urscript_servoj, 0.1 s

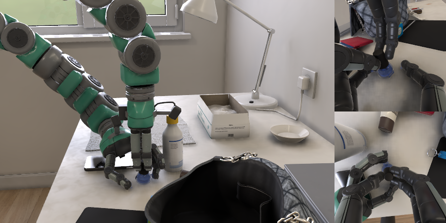R joints -15 15 26 16 -39 21 107, 661 -391 50, 0 -1 -100, -44 -90 1, 8, tips 0 -19 145, 12 7 146, -12 6 146. L joints -63 26 27 13 74 19 -51, 650 -388 19, 8 -92 -38, -98 0 -22, 58, tips 0 30 146, 12 -54 147, -12 -36 147. Camera 407 -1041 390, 41 86 -30, 90 -44 -2
servoj([-0.2649, 0.2627, 0.4578, 0.2728, -0.6790, 0.3751, 1.8747]) # right
rq_move(238) # right
set_thumb([0.000, -0.019, 0.145]) # right
set_index([0.012, 0.007, 0.146]) # right
set_middle([-0.012, 0.006, 0.146]) # right
servoj([-1.0972, 0.4456, 0.4742, 0.2260, 1.2926, 0.3344, -0.8946]) # left
rq_move(137) # left
set_thumb([0.000, 0.030, 0.146]) # left
set_index([0.012, -0.054, 0.147]) # left
set_middle([-0.012, -0.036, 0.147]) # left

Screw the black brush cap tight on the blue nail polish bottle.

servoj([-0.2375, 0.2630, 0.4419, 0.2789, -0.6622, 0.3703, 1.5151]) # right
rq_move(255) # right
set_thumb([0.000, 0.001, 0.136]) # right
set_index([0.012, -0.012, 0.136]) # right
set_middle([-0.012, -0.007, 0.140]) # right
rq_move(136) # left
set_thumb([0.000, 0.031, 0.146]) # left
